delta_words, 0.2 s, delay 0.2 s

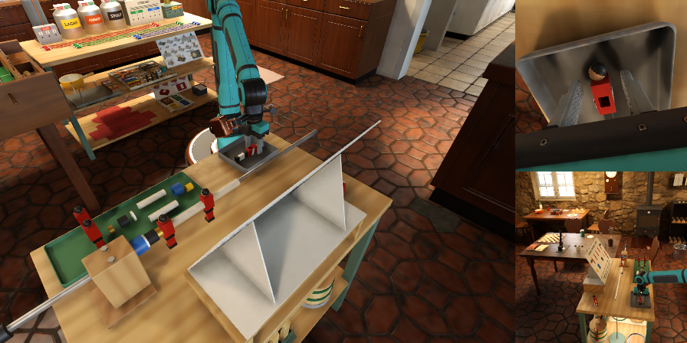R -16 647 867, 0 100 0, 73 0 -68, 50. Base. Camera 672, 0 66 75, 100 0 0

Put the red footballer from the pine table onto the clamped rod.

R right 37 up 69 away 2 tipnear 1 ccw 12 tipleft 3 B500500500
